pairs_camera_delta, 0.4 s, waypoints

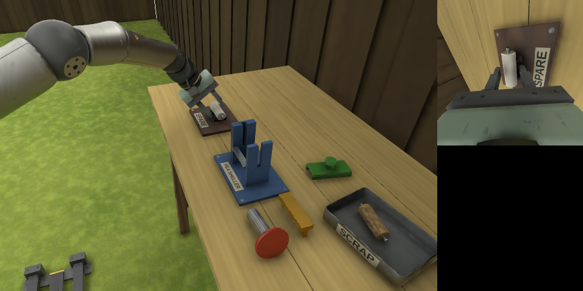R -8 -117 1000, 55 55 63, -77 62 13, 41. Base. Camera 544, -1 -80 -60

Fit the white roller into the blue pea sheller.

position x=+0 y=+0 z=+0 grip=-40 | base forward=+0 left=+0 turn_left=+0.0
